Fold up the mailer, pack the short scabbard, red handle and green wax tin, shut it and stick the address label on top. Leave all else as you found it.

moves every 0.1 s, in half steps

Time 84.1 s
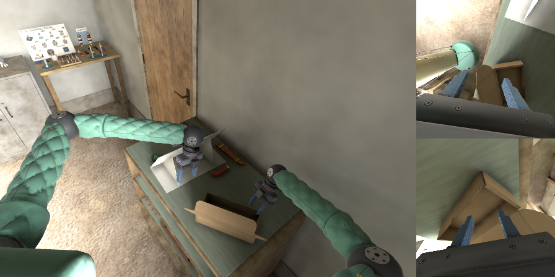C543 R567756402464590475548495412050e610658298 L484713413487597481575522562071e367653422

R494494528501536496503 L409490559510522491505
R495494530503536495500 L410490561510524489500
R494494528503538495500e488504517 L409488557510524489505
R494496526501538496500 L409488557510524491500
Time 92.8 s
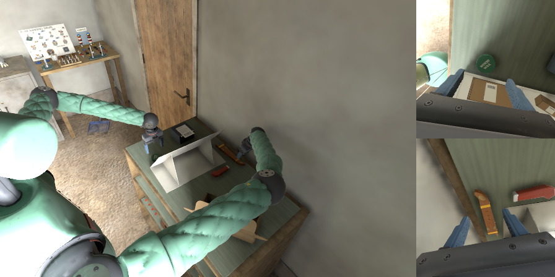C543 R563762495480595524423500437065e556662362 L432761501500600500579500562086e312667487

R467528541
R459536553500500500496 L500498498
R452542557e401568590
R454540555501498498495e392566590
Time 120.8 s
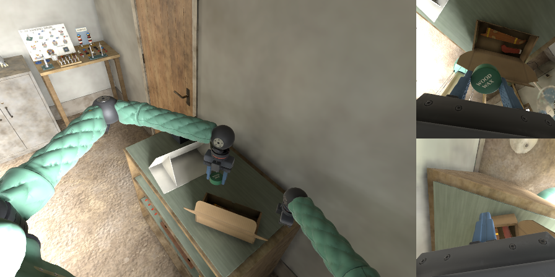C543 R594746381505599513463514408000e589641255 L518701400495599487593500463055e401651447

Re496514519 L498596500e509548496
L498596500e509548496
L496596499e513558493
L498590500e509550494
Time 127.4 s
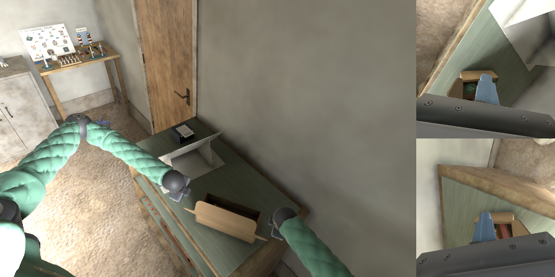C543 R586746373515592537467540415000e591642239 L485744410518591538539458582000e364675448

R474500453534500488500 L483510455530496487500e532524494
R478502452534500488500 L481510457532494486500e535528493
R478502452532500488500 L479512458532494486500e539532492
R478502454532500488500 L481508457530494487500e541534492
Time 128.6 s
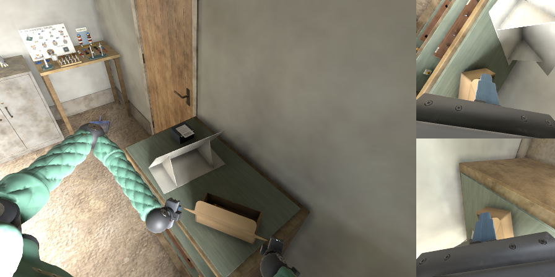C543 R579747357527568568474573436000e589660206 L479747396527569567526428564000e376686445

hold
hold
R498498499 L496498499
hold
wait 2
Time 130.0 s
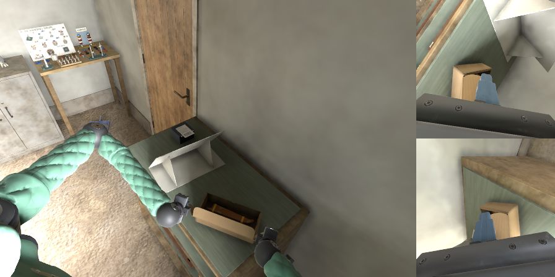C543 R574743366527570566474572435000e591659216 L489744400526569567526428565000e382685445

R455500527 L545496491
R455502525496498501500e503502555 L545498489496502501500
R475502539485500506500e505476581 L540500511485502506500
R499500556474500511500e504452608 L531500542474500511500
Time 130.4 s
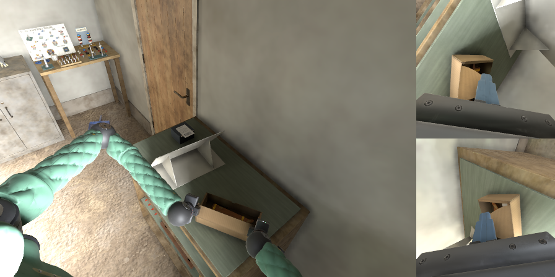C543 R568744373525573563473568432000e592658227 L499744400525573563528432568000e389684445

R511506563466500512500e499444622 L523506560466500512500
R515514562464500513500e492452628 L521516561464500513500
R516524556465500515500 L520524555464500513500
R516530548465500515500 L520532547465500515500
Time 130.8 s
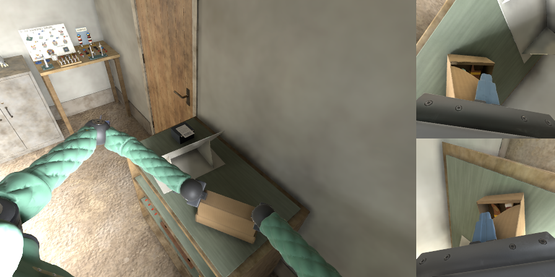C543 R572748386517589543468546417000e590647249 L504748413517589542533454583000e384681446

R516538541462502513500 L518538539465500515500
R513544536462502513500 L514542534465500515500
R509548527465500515500 L511548526465500515500
R507554519466500514500 L507552519468500512500
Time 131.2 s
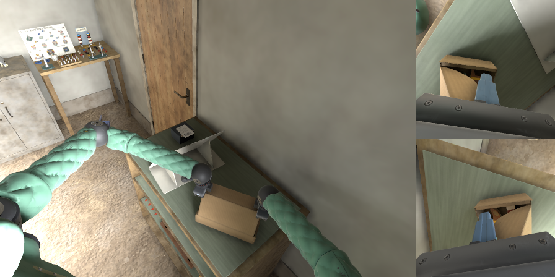C543 R575756394507598517464519409000e586649269 L508756421507598517537482591000e383683445

R505552511470500511500 L505552513472500511500
R501544506477500508500e470538573 L501544506480500509510
R505524497486500503500e480524544 L496528499489502507507
R510502491496500499510 L488514493499502502523
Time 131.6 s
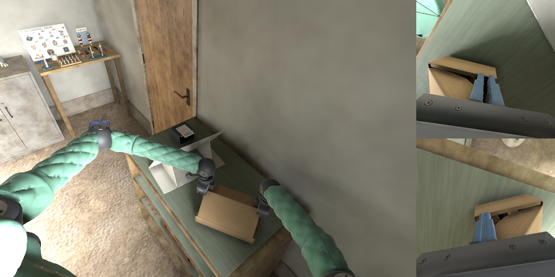C543 R576765397499600499463499407000e581654282 L509765424500600498537501593010e385687444

R517474486501500498508 L485506481
R515448486502500500512 L483504471504500499540
R510420491e501474498 L484502469504500501525
R501406498500500500523e499464504 L487502470504500501530e512508497
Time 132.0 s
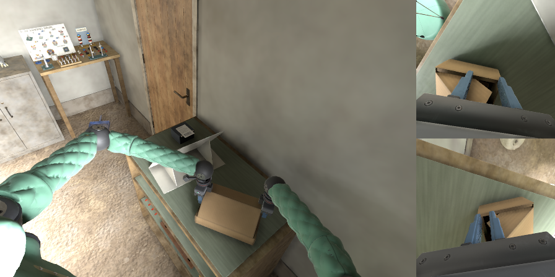C543 R579755395500600500463500407017e583649278 L506765420500600499537501593052e382688444

R493398504e498460507 L487504470e512504497
R480404511500500500510e493462514 L488504474502502500507
R450438523 L490508478
R422472535498500500506 L492512485
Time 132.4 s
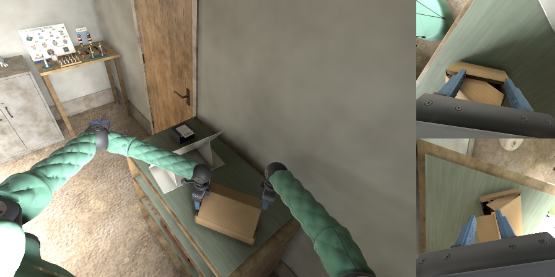C543 R576738397500600500463500407040e583639278 L504766416501600499537500593080e381688444

R407498541e470512573 L496516493
R409510541e469514574 L497518495
R411518538 L497516495
R417522532
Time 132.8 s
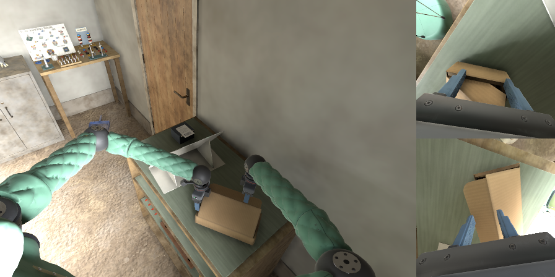C543 R555739407500600499463499407046e577639290 L504767415501600499537500593079e382689444

R436520524
R460514514
R481506505 L497516495501500504500
hold
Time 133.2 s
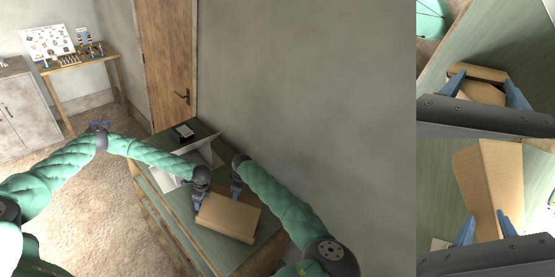C543 R545743411500600499463499407046e574643296 L504767415501600499537500593079e382689444

hold
hold
L497516495
hold
R503496495e493506514
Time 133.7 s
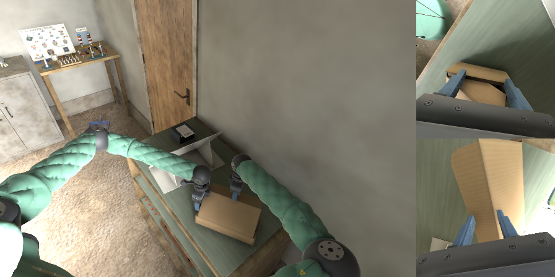C543 R545743411500600499463499407046e574643296 L504767415501600500537500593079e382689444

hold
hold
hold
R499500488504500499500
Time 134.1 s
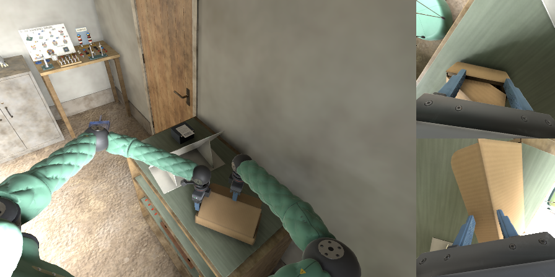C543 R545743411500600499463499407046e574642296 L504767415501600500537500593079e382689444

R495506479505500497500
R495518481502500500500
R498526492495500503500
R499528496481500507500
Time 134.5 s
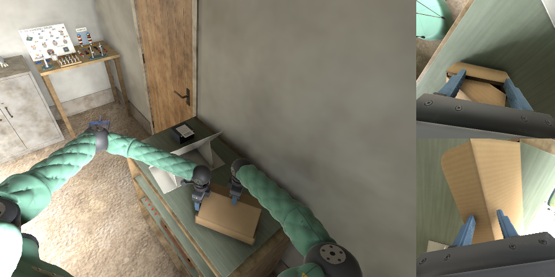C543 R544747408499600497463497407046e575644294 L504767415501600500537500593079e382689444

R499522494474500511500
R496520491472500511500e470536553
R495524487474500511500e469534551
R494528485480500509500
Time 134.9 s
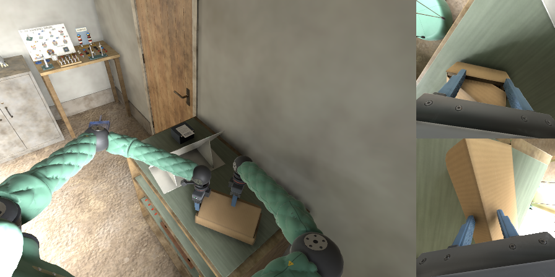C543 R544751407493598480464479409047e571648302 L504767415501600500537500593079e382689444

R494530483487500505500
R493526481
R493524479502500500500
R494516483
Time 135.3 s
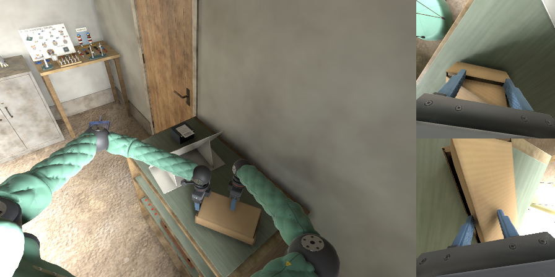C543 R543757405491597477464476410047e570652303 L504767415501600500537500593079e382689444

hold
hold
R500514498491500504500
R503522503483500506500
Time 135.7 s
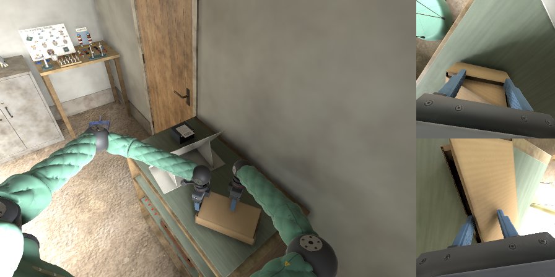C543 R543758406490596474464472411047e570653304 L504767415501600500537500593079e382689444

R504526509
R505524513500500500504
R506518507515500494500
R505512503528500489503e512498483
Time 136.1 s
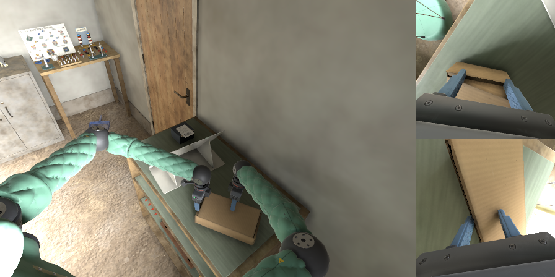C543 R544762408491597477464476410052e568657306 L504767415501600500537500593079e382689444

R504506501535500485500
R502506500537500485500
R502504500537500485500
R502504500537500485500
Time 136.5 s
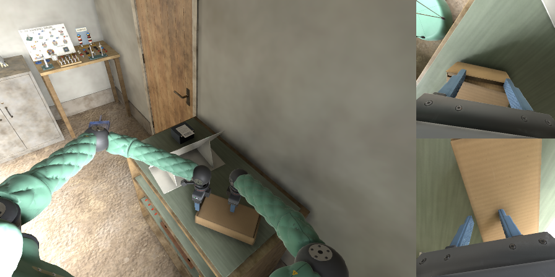C543 R545763409502600504463504407052e573653298 L504767415501600500537500593079e382689444

R501510498534500486500e514500474
R501514498530500489500e510504481
R499518496521500493500
R499520496513500495500
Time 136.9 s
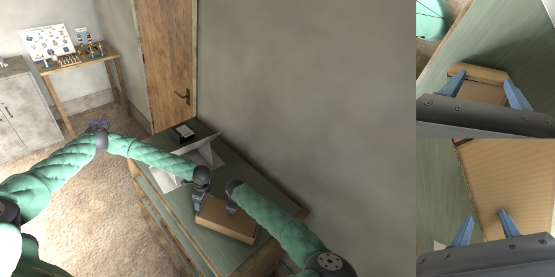C543 R545766409509597522464524410051e577651292 L504767415501600500537500593079e382689444

R499516496
hold
hold
R499498496 L496498493
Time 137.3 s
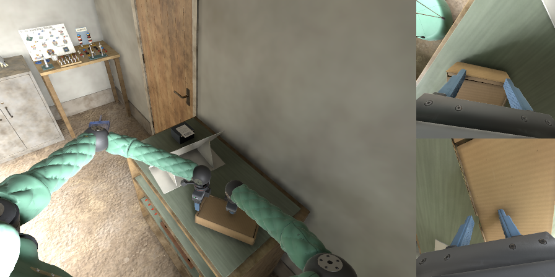C543 R545766409510597522464525410051e577651292 L504767415501600500537500593079e382689444

R501478496 L496474491
R503446495500506500500 L496434491502500500497
R504418493496516501496e499462502 L493398496506502499489e503484503
R506424490492524502500e493466514 L489384507509504496500e497450513
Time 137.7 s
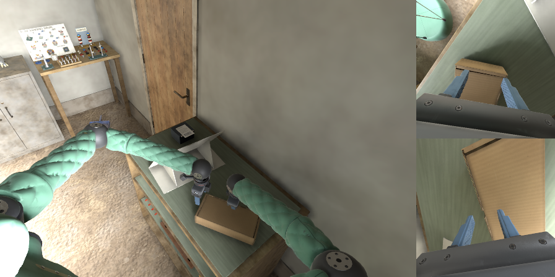C543 R546755409511597520457522413048e578645290 L503753415501600502538498592069e380685445

R508446490488532503500e489482521 L488388519511506495490e494432518
R511462493486534503500e487496524 L491388531515508492500
R514472497486534503496e485502530 L492396533515508494490
R514476497487536505500e485504530 L493394537515508494500
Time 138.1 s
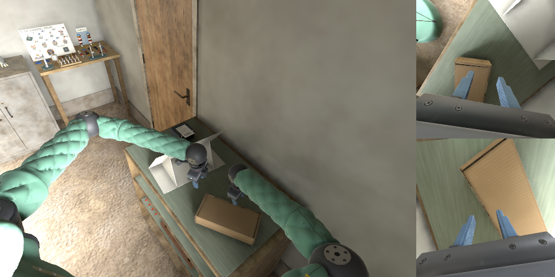C543 R548747408512599507436513425044e576640292 L501729422507599512543486589048e376671448

R513476495487536505497 L493394537517508492491
R512478491486534503500 L488398544517510492500
R510474491486534503500 L484398553518510491493
R510474489486534503500 L479416567518508489500
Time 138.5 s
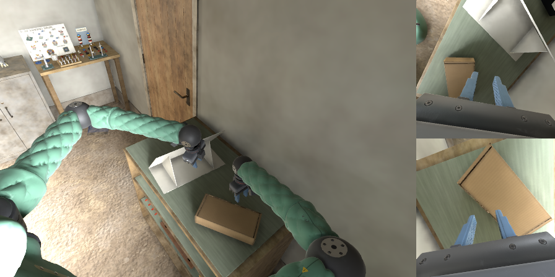C543 R551743407509599496420505440041e575638295 L498710432513597522547474584032e368661450

R510474491487534505496e484504529 L476430580518510489500e455468501
R509474494489536505500e485508530 L471446593518510489500
R511476495489536505500e487512524 L469464600518510487500
R511478493487536507500e489518521 L468480605516508488500
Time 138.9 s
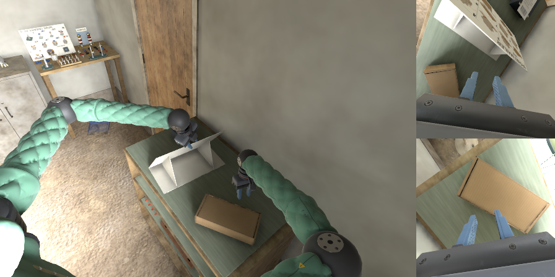C543 R553737406502599484406497467037e573637297 L491699454525591534550458576032e354655449

R511474495489534507497e489514521 L468488605516508490497
R511474495490534509500e489514521 L469494602516508490500
R511476493490534509500 L469494602516508488500
R509474494492534508500 L467494603514508488500
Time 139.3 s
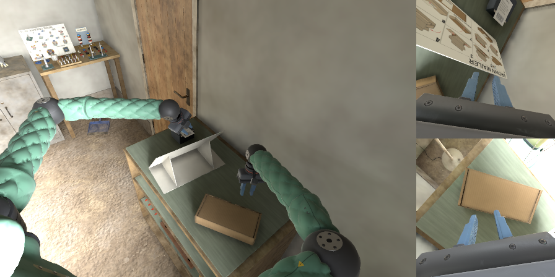C543 R555733406491597477401489492034e573637298 L485697477534584542551446567029e341655447

R507474494492536510497 L465494603514508488500
R507474496492536510500 L467500603516508488500
R509474496492534510500 L469506600516508488500
R509476496495534512500e495518512 L470520596516510488500e480514493
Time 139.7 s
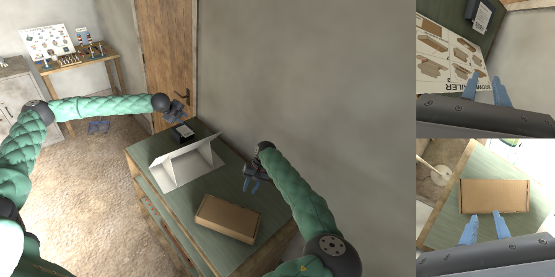C543 R557727406478594476404482519031e574638296 L477699500543577548550436558029e331657444

R510476498497536513500e496518509 L473534591517510486500e486520493
R508474498497536513500 L475554582517510484500e493528496
R508474498497534513500 L480572569517510484500e501534498
R508474498497534513500 L484586553515508486500
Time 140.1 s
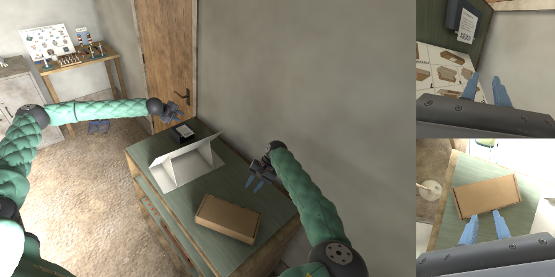C543 R559722406463591481414474544031e576639292 L472712518554565552547424546029e324661442

R508474500497536513500 L488594542513508486500
R508474500499534515500 L492598533513508485500
R510474500499534515500 L493602529513508485500
R510474500499534515500e501512498 L494600526513508486500
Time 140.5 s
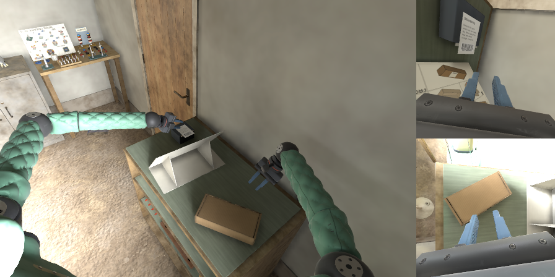C543 R561717407450586491431467565031e579641287 L470733526564555554541416536029e324670440

R507474502499534515500e501514496 L494592524511508487500
R509472502501536514500e505518495 L494576518508506490500
R509474502501536514500e505518495 L496550509506504492500
R511470502499536515500 L497522503
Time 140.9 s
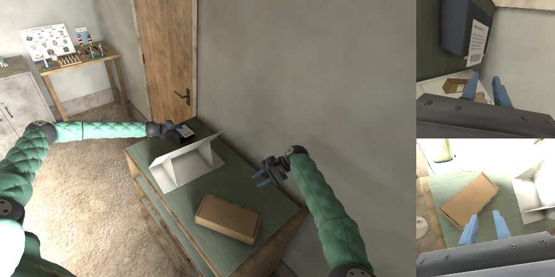C543 R563712409441580506455461580031e582641281 L469748531569547554537412529029e326680439

R510472500499534515500
R510472500501532512500
R510478500501530512500 L501498494
R506486501500518508500
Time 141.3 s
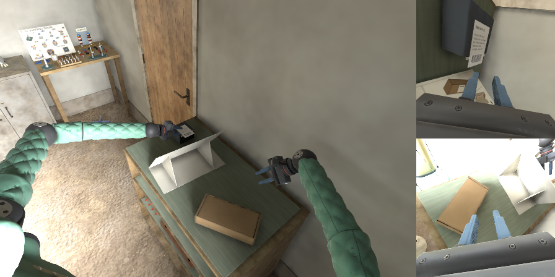C543 R565708409437575518476458588031e584642273 L469748531570547555537412529029e326682439

hold
hold
hold
hold
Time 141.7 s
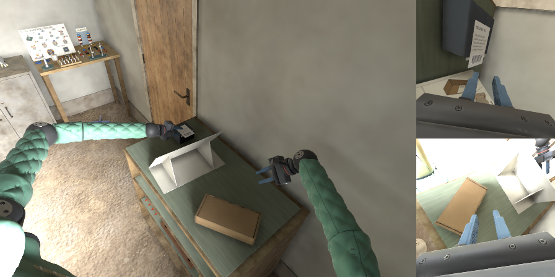C543 R565707410436575520479458588031e585642273 L469748531570547555537412529029e326682439

hold
L502496493
R498496492 L504494491
hold
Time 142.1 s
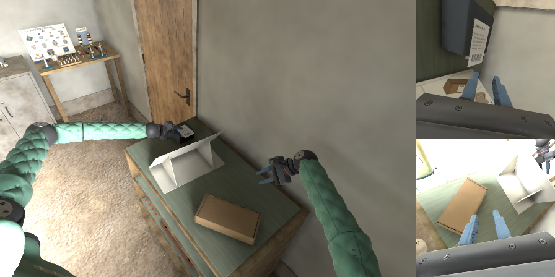C543 R565707409436575520479458588031e585642272 L469748530569547555537412529029e326682439

hold
hold
L503504497504500493500
L505512497508500484500e519562487
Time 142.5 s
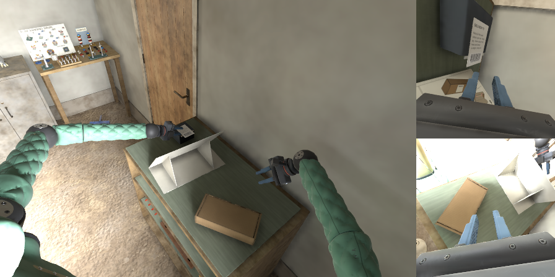C543 R565707409436575520478458588031e585642272 L470749531571543555534410527029e326684438

L503520495510500481500e520584479
L501516496509498479500e518594471
L503518495509498479500e522606464
L501514498509498479500e527610458
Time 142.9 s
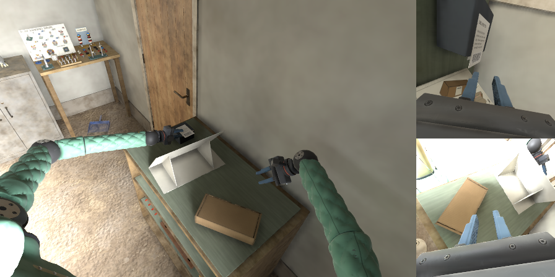C543 R565707409436575520479458588031e585642272 L471753531576529558520404521029e326701431

L503518497511498479500e536626446
L503518497513498476500
L501520498512498474497
L500528500512498474500
